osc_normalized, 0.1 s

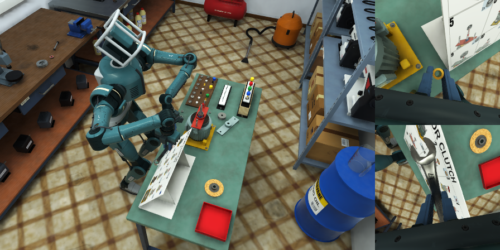R 430 -347 1100, 0 0 -100, 98 -20 0, 17. L 369 -82 889, 35 -34 -87, -71 -70 -1, 19. Base. Camera 699 -1061 2150, -16 63 -76, 96 29 4

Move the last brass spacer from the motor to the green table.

[0.000, 0.000, 0.000, 0.000, 0.000, 0.000, 1.00, -0.028, -0.013, -0.138, 0.001, -0.001, -0.041, 1.00, 0.000, 0.000, 0.000]
